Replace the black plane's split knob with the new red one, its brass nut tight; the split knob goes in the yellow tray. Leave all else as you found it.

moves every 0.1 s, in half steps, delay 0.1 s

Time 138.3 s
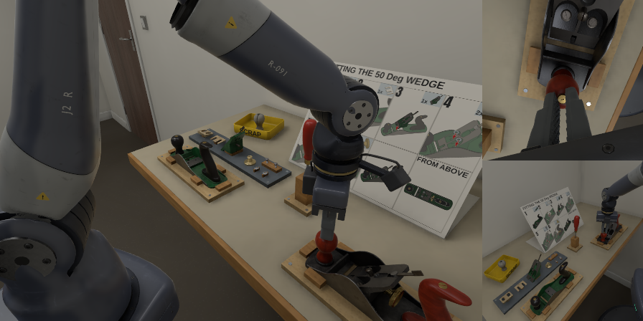C531 R531596342500600500446500416010e472480329

R500500500500606500500
R500500500500606500500
R500500500500604500500
R500500500501608501500
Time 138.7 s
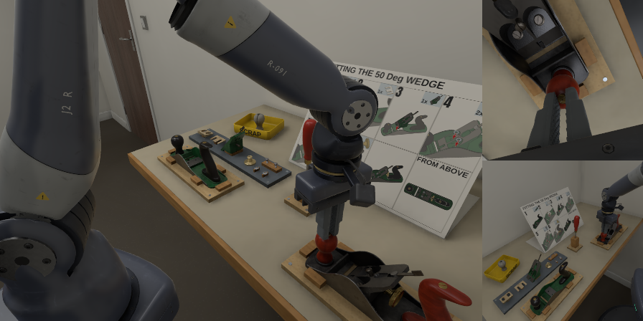C531 R531596342500600500402500478010e471479329

R500500500501606501500
R500500500500606500500
R500500500500604500500
R500500500500604500500
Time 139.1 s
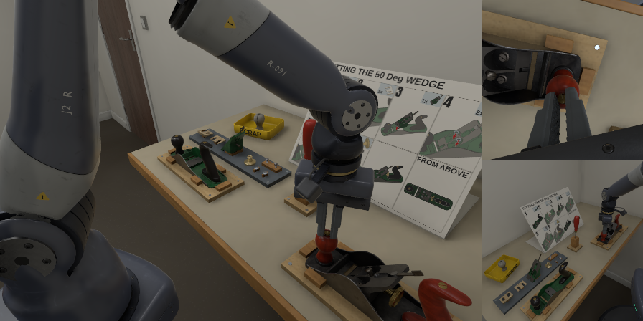C531 R531596342500600500416500555010e471479329

R500500500500606500500
R500500500500604500500
R500500500501606501500
R500500500501604501500
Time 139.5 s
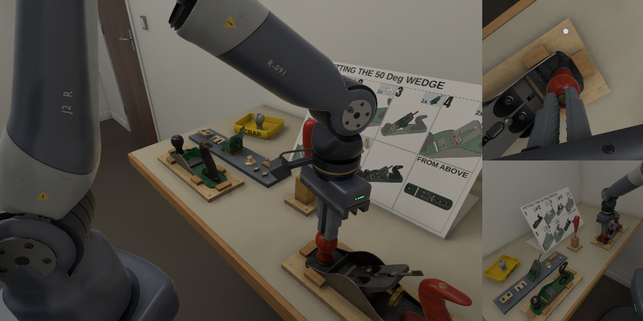C531 R531596342500600500480500598010e471479329

R500500500500606500500
R500502500500606500500
R500502500500604500500
R500502500500604500500
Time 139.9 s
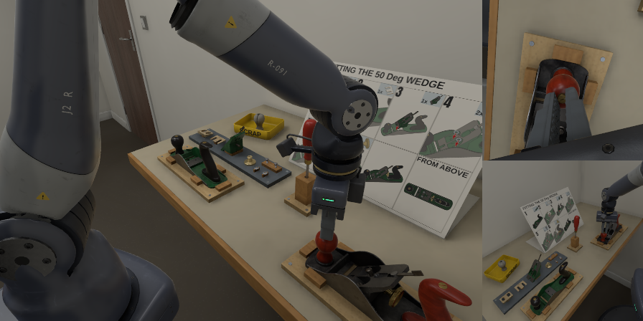C531 R531596343500600500555500583010e472480329

R500502500500606500500
R500502500500606500500
R500502500501606501500
R500502500501604501500
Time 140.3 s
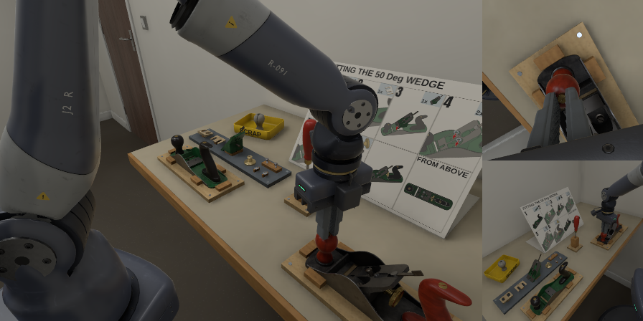C531 R531596343500600500598500520010e472480329

R500502500500606500500
R500502500500598500500
R500502500500562500500
R500502500500522500500
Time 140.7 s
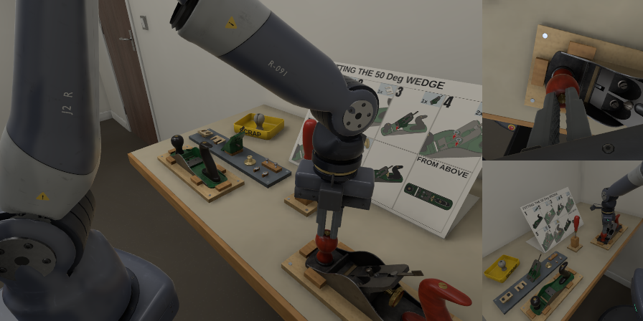C531 R531596343500600500590500456010e472480329

R500502500500504500500
hold
R500502500500498500506
hold
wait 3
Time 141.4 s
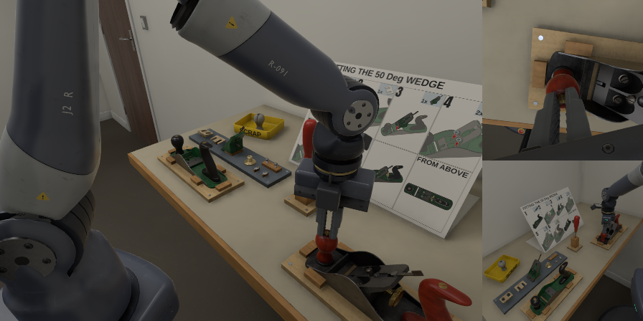C531 R531596343500600500589500454010e472480329

hold
R499498499500500500504
R499484499
R500470500500496500504
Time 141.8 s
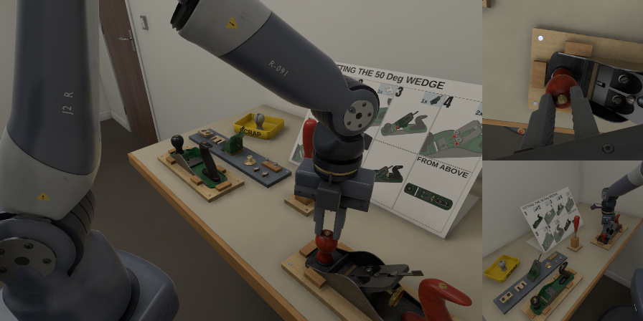C531 R531595342500600500589500454020e471479329

R500460503500488500500
R499458504500478500504
R499458507500470500500
R499462507500466500505
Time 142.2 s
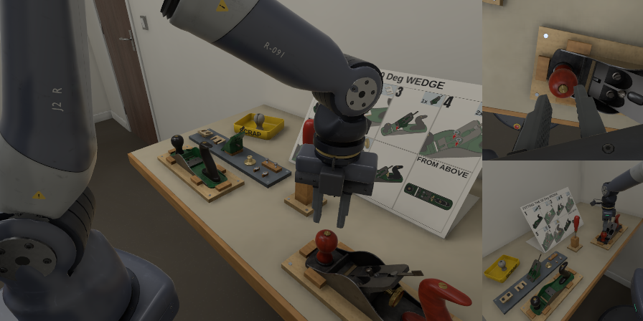C531 R531587343500600500594500465028e466477328

R500460508500462500500
R499460510500462500504
R499460510500462500500
R499462510500464500504
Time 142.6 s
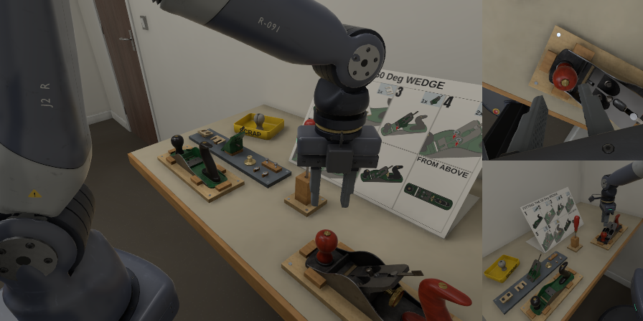C531 R531578345500600500600500492037e462475327

R498466514500464500500
R496468519500464500504
R495472520500464500500
R494472524500464500504
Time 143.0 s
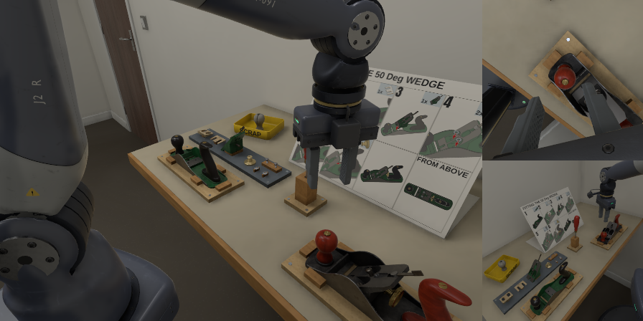C531 R531571348500600499598500519045e459474328

R491468538500462500500
R486464553501464501500
R485466563501464501500
R482472568500464500505
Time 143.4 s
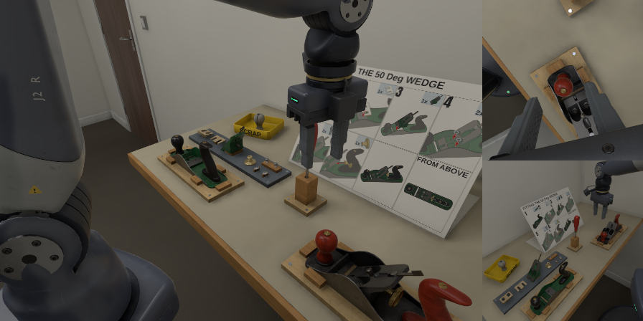C531 R529564358500600500589500546049e456474330

R482476571500464500500
R481476576501462499503
R482478574501464499500
R480478574501464501500
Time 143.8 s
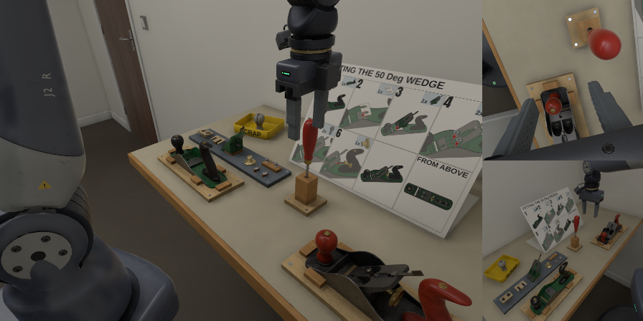C531 R525559374501600500573500569057e456474334

R481478573501466501500
R484480567500468500503
R487484551500476500500
R490490534501484501500
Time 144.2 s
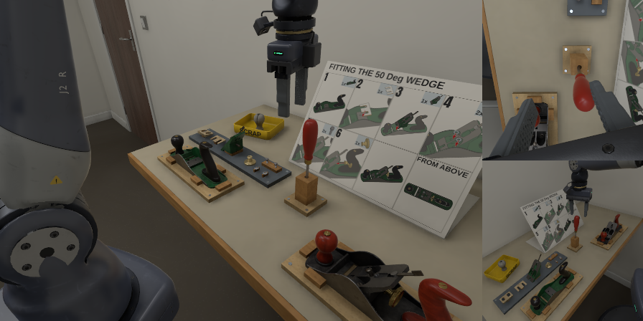C531 R522554389500600499554501584060e457476339

R496494516
hold
R499500499500500500500
hold
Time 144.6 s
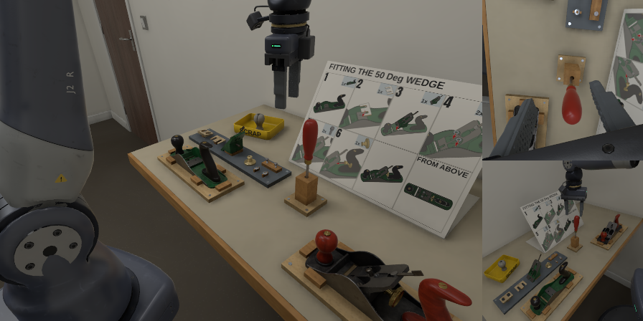C531 R521553392500600500549500587060e457476340

R501500499500500500497
R510508493501500499500
R518520487503500500494
R529538481506500500500
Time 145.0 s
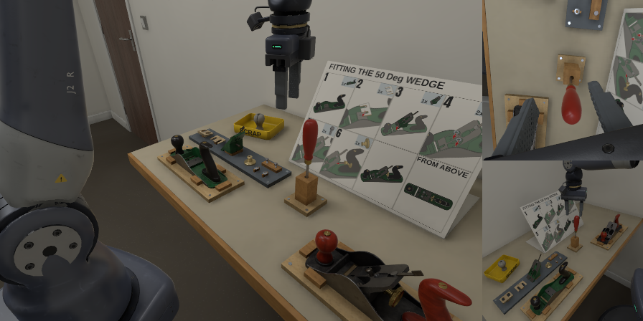C531 R522555391500600500549500587053e458476340

R538550478507500498496
R535552481
R525548485503500500496
R517546491
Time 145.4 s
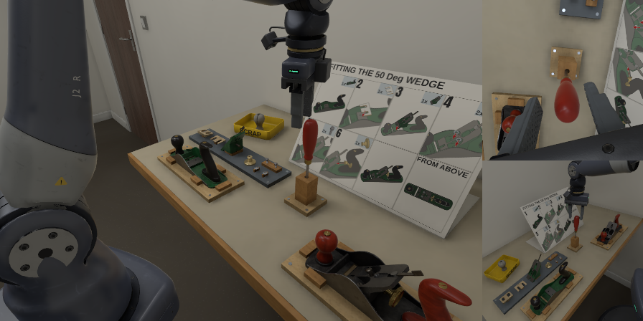C531 R529565388500600504549497587045e464478341

R513542493
R507536496
R504528498
R501518499
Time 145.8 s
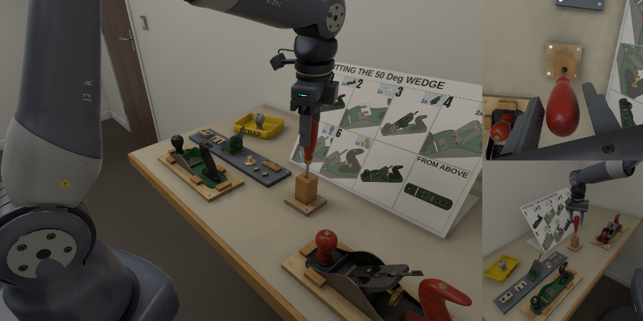C531 R531574386500600504549496587044e467480342

R500506497501500499497
hold
R499498499500500500460
R500498500
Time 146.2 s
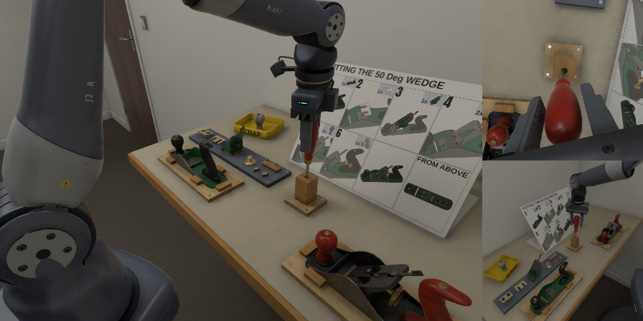C531 R532575386501600505549495587037e467480342

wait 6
R499498499
hold
hold
R500482500499500499500
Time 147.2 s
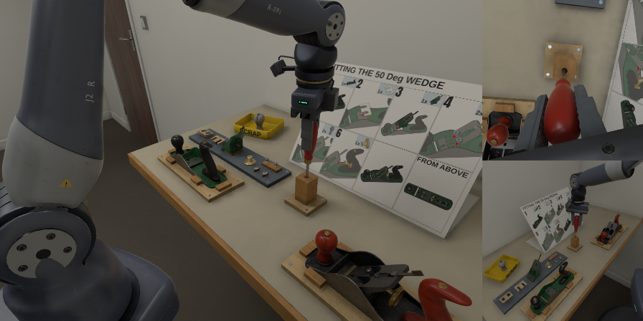C531 R532575386500600505549496587028e468480342

R499462501497500500500
R499444504496500502500
R500434506494498500500
R500436506496494499500
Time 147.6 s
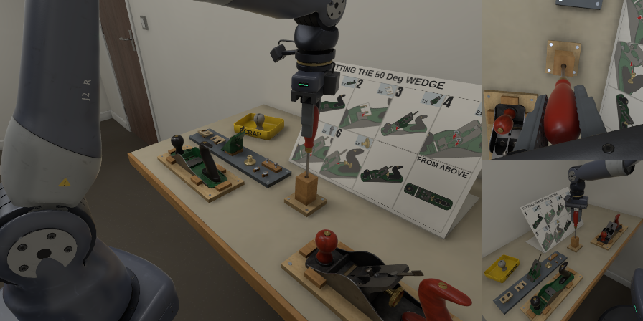C531 R532564387500600501549499587028e465479342

R499444504497488500500
R500456503499478501500
R499470499500468500500
R500478492500462500500
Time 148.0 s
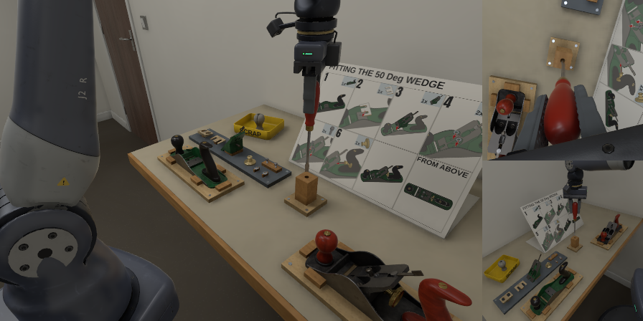C531 R532555388500600500534500594028e464478341

R500478486500462500500
R500486486500464500500
R497492486500462497500
R497496486500462497500
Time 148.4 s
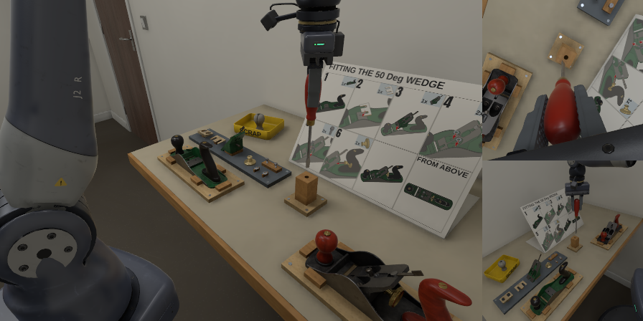C531 R532552385501600500506500600028e462478339

R498496484501462499500
R498498484500464500500
R498498482499464499500
R498498482500462497500
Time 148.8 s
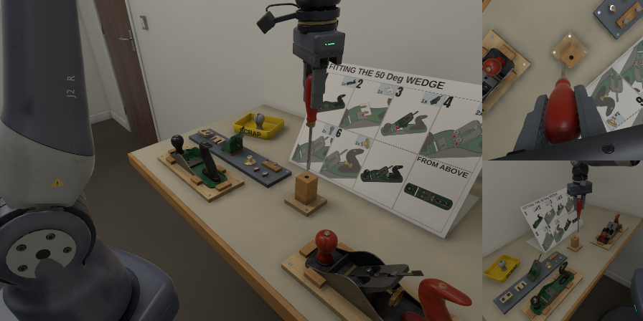C531 R531552382501600500478500598028e461477338

R498498482501462499500
R497498480501462499500
R498498479500464497500
R498498479499464499500
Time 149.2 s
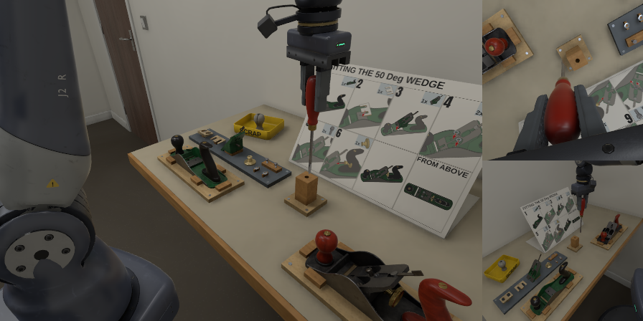C531 R531552378503600501451500587028e458475335

R499500480499464499500
R498498482500462497500
R497498480500462497500
R498498479499464499500
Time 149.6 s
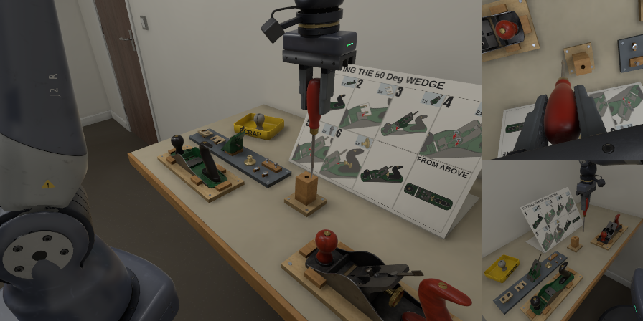C531 R530552374503600502429501570028e457474333

R498500479499464499500
R497500480500462497500
R497498480500462497500
R499498480500464497500
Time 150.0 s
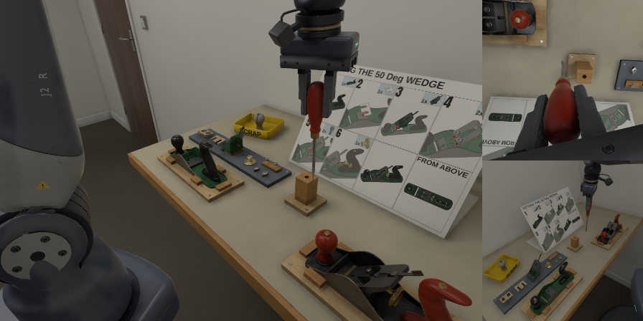C531 R530552370504600502412503547028e455474331

R499498480499464499500
R498498479497462497500
R498498479498462496500
R498498479500462497500
